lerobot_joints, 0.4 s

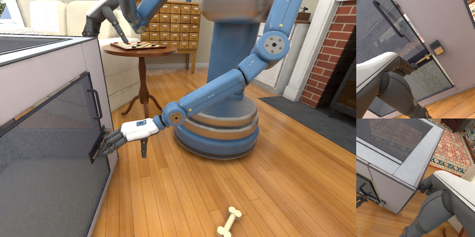R joints -3 48 2 135 30 -105 87, 531 -423 677, 6 28 -96, 54 -81 -21, 136, tips 21 -16 175, 28 148 177, 6 149 178, -18 150 173, -40 147 146. L joints 35 2 -74 46 34 -2 5, 719 -198 276, 24 -28 -93, -60 71 -37, 136, tips 21 16 175, 25 -149 176, 6 -149 178, -18 -150 173, -40 -147 146. Torso joints 174. Camera 1138 260 785, -77 -39 -50, -47 88 4
{"right_j1.pos": -3.3, "right_j2.pos": 48.2, "right_j3.pos": 1.8, "right_j4.pos": 135.3, "right_j5.pos": 29.7, "right_j6.pos": -104.9, "right_j7.pos": 86.9, "right_grip.pos": 100, "right_thumb_x.pos": 21.2, "right_thumb_y.pos": -15.5, "right_thumb_z.pos": 175.3, "right_index_x.pos": 28.4, "right_index_y.pos": 148.2, "right_index_z.pos": 177.0, "right_middle_x.pos": 5.6, "right_middle_y.pos": 149.2, "right_middle_z.pos": 177.9, "right_ring_x.pos": -17.8, "right_ring_y.pos": 149.7, "right_ring_z.pos": 172.7, "right_little_x.pos": -39.9, "right_little_y.pos": 147.0, "right_little_z.pos": 145.9, "left_j1.pos": 34.7, "left_j2.pos": 2.2, "left_j3.pos": -74.4, "left_j4.pos": 46.1, "left_j5.pos": 34.0, "left_j6.pos": -2.1, "left_j7.pos": 5.3, "left_grip.pos": 100, "left_thumb_x.pos": 21.3, "left_thumb_y.pos": 15.5, "left_thumb_z.pos": 175.3, "left_index_x.pos": 25.4, "left_index_y.pos": -149.3, "left_index_z.pos": 176.3, "left_middle_x.pos": 5.7, "left_middle_y.pos": -149.1, "left_middle_z.pos": 177.9, "left_ring_x.pos": -17.8, "left_ring_y.pos": -149.9, "left_ring_z.pos": 172.6, "left_little_x.pos": -39.9, "left_little_y.pos": -147.1, "left_little_z.pos": 145.8, "t1.pos": 173.6}

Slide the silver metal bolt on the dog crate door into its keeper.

{"right_j1.pos": -2.3, "right_j2.pos": 47.9, "right_j3.pos": 0.9, "right_j4.pos": 134.8, "right_j5.pos": 29.4, "right_j6.pos": -104.8, "right_j7.pos": 86.8, "right_grip.pos": 100, "right_thumb_x.pos": 21.2, "right_thumb_y.pos": -15.5, "right_thumb_z.pos": 175.3, "right_index_x.pos": 31.1, "right_index_y.pos": 149.1, "right_index_z.pos": 176.9, "right_middle_x.pos": 5.6, "right_middle_y.pos": 149.1, "right_middle_z.pos": 178.0, "right_ring_x.pos": -17.8, "right_ring_y.pos": 149.7, "right_ring_z.pos": 172.7, "right_little_x.pos": -39.9, "right_little_y.pos": 147.0, "right_little_z.pos": 145.9, "left_j1.pos": 31.1, "left_j2.pos": 1.4, "left_j3.pos": -69.7, "left_j4.pos": 48.9, "left_j5.pos": 30.2, "left_j6.pos": -4.4, "left_j7.pos": 2.8, "left_grip.pos": 100, "left_thumb_x.pos": 21.3, "left_thumb_y.pos": 15.5, "left_thumb_z.pos": 175.3, "left_index_x.pos": 31.2, "left_index_y.pos": -148.1, "left_index_z.pos": 177.4, "left_middle_x.pos": 5.7, "left_middle_y.pos": -149.0, "left_middle_z.pos": 177.9, "left_ring_x.pos": -17.8, "left_ring_y.pos": -150.0, "left_ring_z.pos": 172.6, "left_little_x.pos": -39.9, "left_little_y.pos": -147.0, "left_little_z.pos": 145.9, "t1.pos": 173.5}
